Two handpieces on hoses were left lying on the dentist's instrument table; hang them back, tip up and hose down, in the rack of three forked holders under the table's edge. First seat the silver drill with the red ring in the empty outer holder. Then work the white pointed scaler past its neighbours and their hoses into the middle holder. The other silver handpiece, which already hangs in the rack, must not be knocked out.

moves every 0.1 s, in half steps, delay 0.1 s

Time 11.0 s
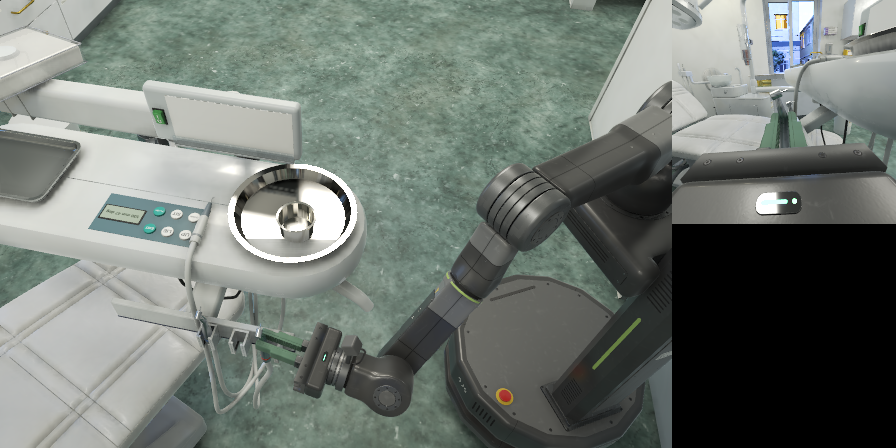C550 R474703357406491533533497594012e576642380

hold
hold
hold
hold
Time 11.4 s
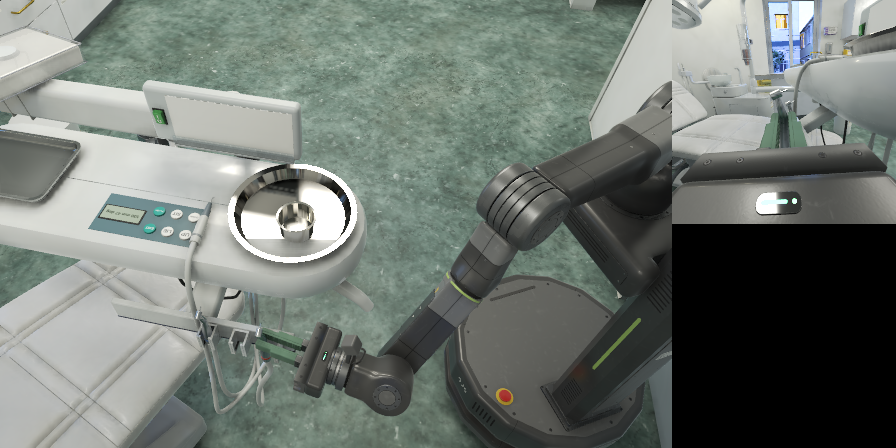C550 R474704358406491533533497594012e576642380

hold
hold
R502498506
R503498512
R505500517
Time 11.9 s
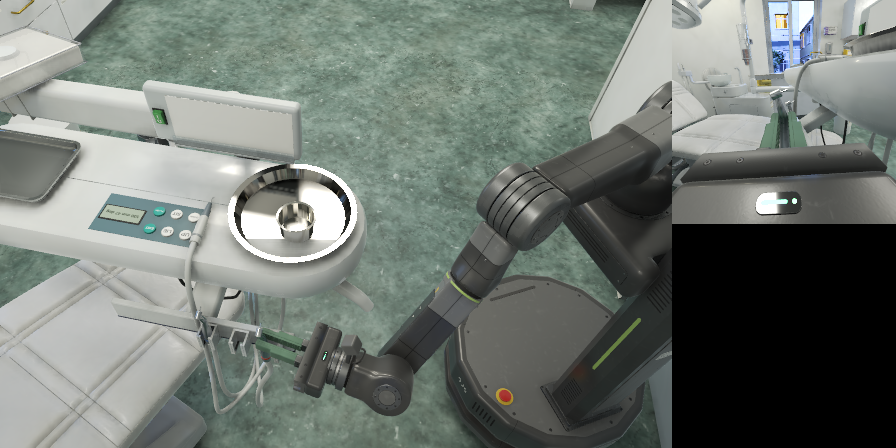C550 R475704358406491533533497594012e576641380

R507500523
R505498526
R505498526
R505500524
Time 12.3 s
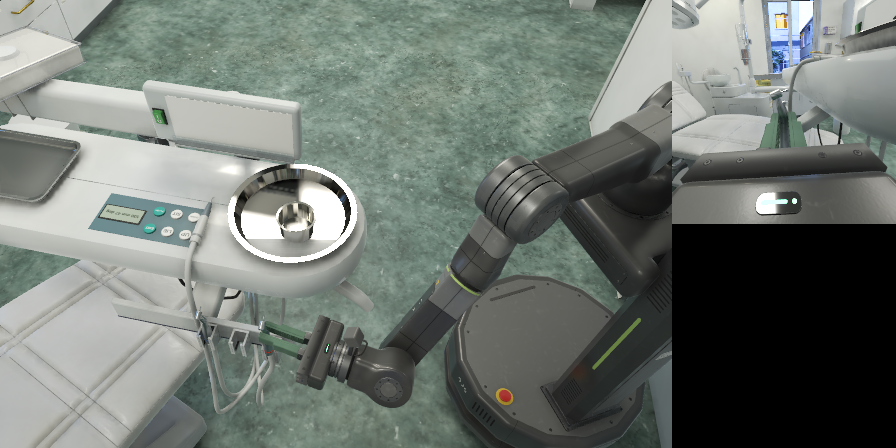C550 R476704362406491532533498595012e575639382

R504502522
R504504513
R504508507
R503510503
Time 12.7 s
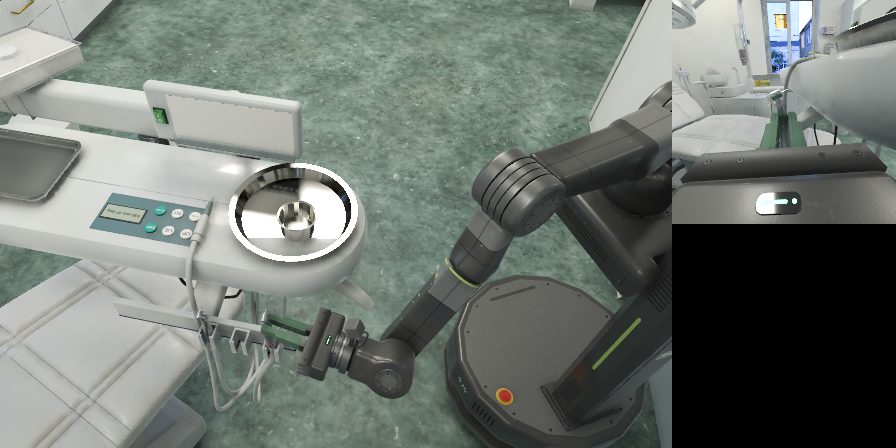C550 R476705365406491533533497594012e574639384

R501510504
R501508504
R501510504
R501510504501500498500
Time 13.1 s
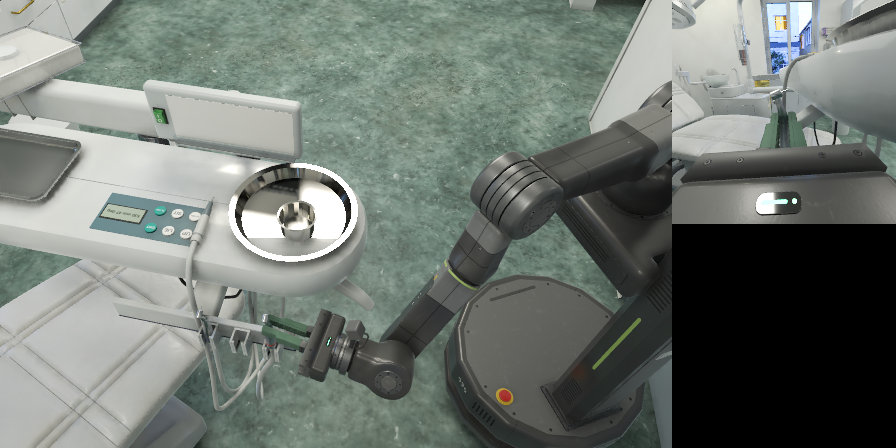C550 R476706366406490533533497594012e574641384

hold
hold
hold
hold
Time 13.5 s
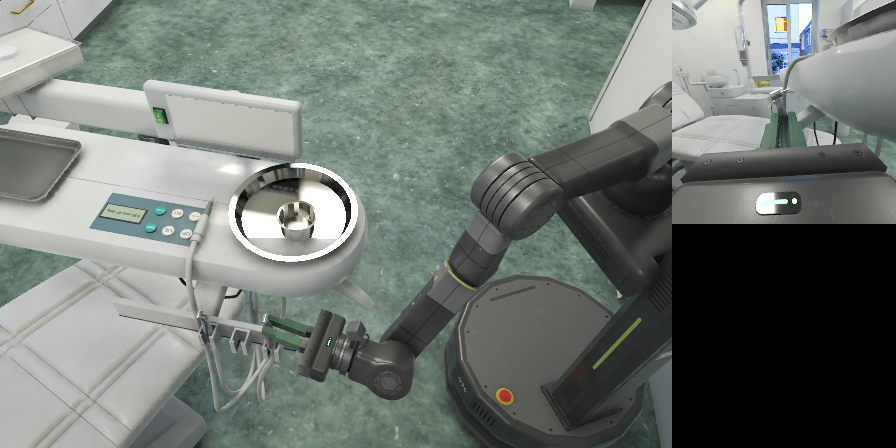C550 R476706365406490532533497594012e574641384

hold
hold
R502508506499500498500
R502504506498500499500
R504498507496500499500
